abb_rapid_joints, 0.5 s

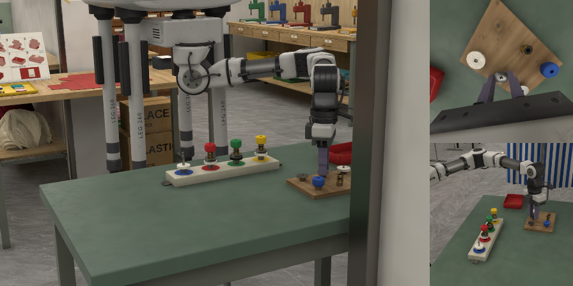R joints -53 97 89 91 83 91 -83, 789 69 35, 1 0 -100, 70 -72 0, 29. Torso joints 574. Base. Camera 1895 -846 500, -84 46 -27, 49 87 -3
MoveAbsJ [-53.0,96.9,88.9,91.2,83.4,90.8,-82.6], vmax, fine, tool0;
g_MoveTo 28.6;
Set_torso [573.9];
Set_base [0.0,0.0,0.0];

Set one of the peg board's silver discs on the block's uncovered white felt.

MoveAbsJ [-52.4,102.1,83.7,94.6,77.7,95.0,-87.3], vmax, fine, tool0;
g_MoveTo 19.7;
Set_base [-0.1,-0.1,0.0];
